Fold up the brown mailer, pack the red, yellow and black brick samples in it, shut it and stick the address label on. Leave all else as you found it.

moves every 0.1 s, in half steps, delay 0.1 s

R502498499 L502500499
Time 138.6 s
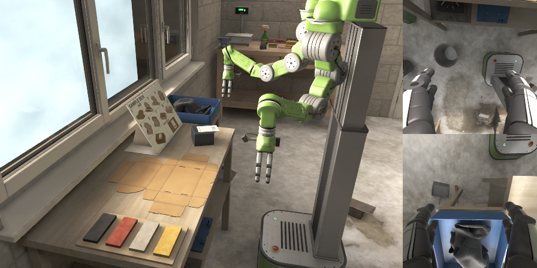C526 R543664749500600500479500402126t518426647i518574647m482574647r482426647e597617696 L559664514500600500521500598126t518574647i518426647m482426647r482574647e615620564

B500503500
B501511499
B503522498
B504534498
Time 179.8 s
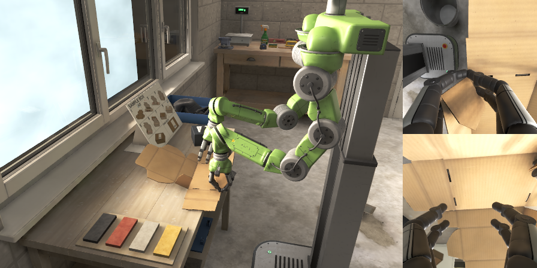C526 R505687581476597506476501403083t518450647i518549647m482550647r482450647e594641588 L521701538503600503403502524000t518499642i518489643m482485644r482516644e584648497

R495568480502500513500
R499552489502500509500
R501534496
R502526501499498502500
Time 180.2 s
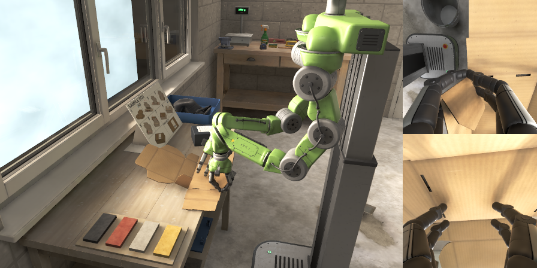C526 R504699578469595508475500403083t518450647i518549647m482550647r482450647e599645588 L521702538503600502403503524000t519499642i518489643m482486644r482516644e584648497

R503528503
R503528503
Ri500502501
Lm500537475
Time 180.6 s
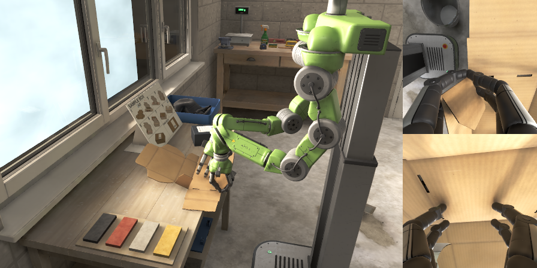C526 R504701577468594507476499403083t518450646i518549646m482550647r482450647e599645588 L521702538503600502403502524000t519499642i518489643m482486644r482516644e584649497

hold
hold
Rt500501501i500503502
R500500500500500500500 L500500500500500500500
Lt500479484i500533477
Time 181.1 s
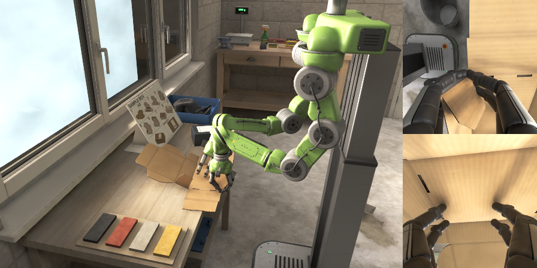C526 R504701577468595507476499403083t518450646i518549646m482550647r482450647e599645588 L521703538503600502403502524000t519499642i518489643m482486644r482516644e584649497

L500500500t500480484r500461476
Lt500481484i500532477
Ri500501500 Li500531478
Ri500500499 Lt500483486i500529480m500536477r500462478
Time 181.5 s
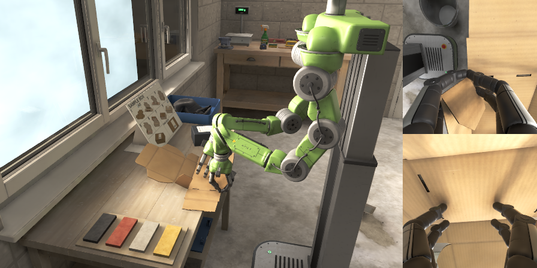C526 R504701577469595507476499403085t518450647i518551647m482550647r482450647e599645588 L521703538502600502403501524000t519499641i518490642m482486644r482516643e585649497

Lt500489490i500521487m500529484r500469484
R501510502 L502498501501500496500t500495495i500512494m500521490r500477491
R505522505502498501500i500499500 L502496499502500492500t500500499i500502499m500512495r500486496
R507530506 L502494499500500492500t500506502i500492503m500503499r500496500
R509530507 L500494500t500510504i500486505m500496501r500501502
